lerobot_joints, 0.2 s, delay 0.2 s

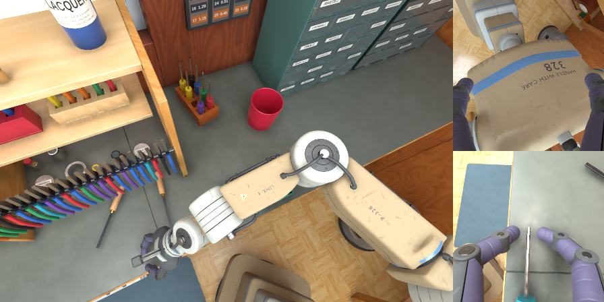R joints 94 33 -102 89 -43 -5 -169, 547 -133 22, 43 43 -79, 71 -71 0, 19, tips 0 -18 146, 0 17 146. L joints 156 17 -131 92 14 86 -38, 252 70 341, -39 -33 -86, -4 -93 37, 126, tips 0 75 146, 0 -74 147. Torso joints 587. Camera 413 -217 664, 7 -39 -92, -94 -34 8
{"right_j1.pos": 93.6, "right_j2.pos": 32.7, "right_j3.pos": -101.6, "right_j4.pos": 89.0, "right_j5.pos": -43.0, "right_j6.pos": -4.7, "right_j7.pos": -169.3, "right_grip.pos": 15, "right_thumb_x.pos": 0.0, "right_thumb_y.pos": -18.1, "right_thumb_z.pos": 146.2, "right_index_x.pos": 0.0, "right_index_y.pos": 17.1, "right_index_z.pos": 146.3, "left_j1.pos": 155.8, "left_j2.pos": 17.2, "left_j3.pos": -131.2, "left_j4.pos": 92.5, "left_j5.pos": 14.0, "left_j6.pos": 85.7, "left_j7.pos": -38.1, "left_grip.pos": 100, "left_thumb_x.pos": 0.0, "left_thumb_y.pos": 74.6, "left_thumb_z.pos": 146.0, "left_index_x.pos": 0.0, "left_index_y.pos": -74.1, "left_index_z.pos": 146.5, "t1.pos": 586.8}

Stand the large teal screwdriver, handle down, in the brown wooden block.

{"right_j1.pos": 92.6, "right_j2.pos": 32.5, "right_j3.pos": -102.0, "right_j4.pos": 88.5, "right_j5.pos": -41.9, "right_j6.pos": -5.3, "right_j7.pos": -170.0, "right_grip.pos": 15, "right_thumb_x.pos": 0.0, "right_thumb_y.pos": -17.9, "right_thumb_z.pos": 145.4, "right_index_x.pos": 0.0, "right_index_y.pos": 18.0, "right_index_z.pos": 146.4, "left_j1.pos": 155.8, "left_j2.pos": 17.3, "left_j3.pos": -131.2, "left_j4.pos": 92.5, "left_j5.pos": 14.0, "left_j6.pos": 85.7, "left_j7.pos": -38.2, "left_grip.pos": 100, "left_thumb_x.pos": 0.0, "left_thumb_y.pos": 74.6, "left_thumb_z.pos": 146.0, "left_index_x.pos": 0.0, "left_index_y.pos": -74.1, "left_index_z.pos": 146.5, "t1.pos": 586.8}
